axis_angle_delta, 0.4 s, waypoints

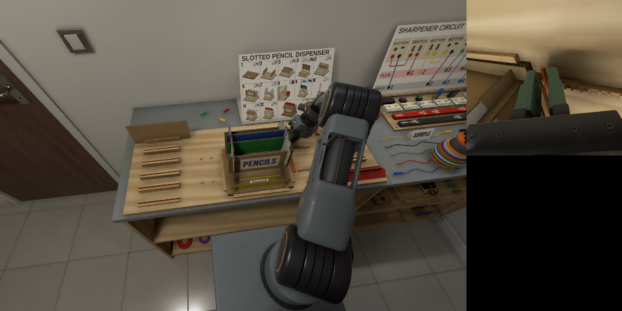R 547 -165 61, 0 43 -90, -1 -90 -43, 13. Base. Head -8 55. Camera 12 156 753, 57 -8 -82, -14 -99 0

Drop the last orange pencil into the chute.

position: 0.0 1.2 -2.3; rotation: -0.19 -0.51 0.84 0.1
base: 0.0 0.0 0.0
head: -0.1 0.0
